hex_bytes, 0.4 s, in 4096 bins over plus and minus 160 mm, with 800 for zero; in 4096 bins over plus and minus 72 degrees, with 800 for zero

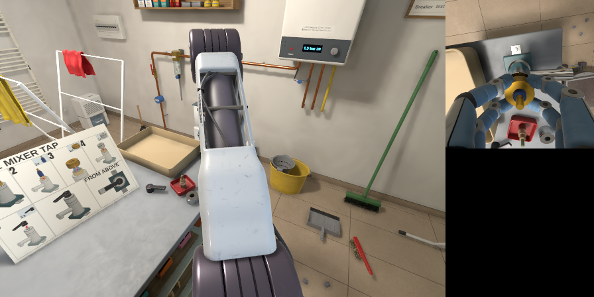R -58 522 796, 0 100 -1, 81 -1 -58, 17, tips 20 -15 144, 18 18 145, -18 17 145, -18 -17 145. Camera 643, 0 57 82, 100 0 0

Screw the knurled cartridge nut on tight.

7FE8098018037FDAF9FBA7FA7F2807800800800800800800800800800
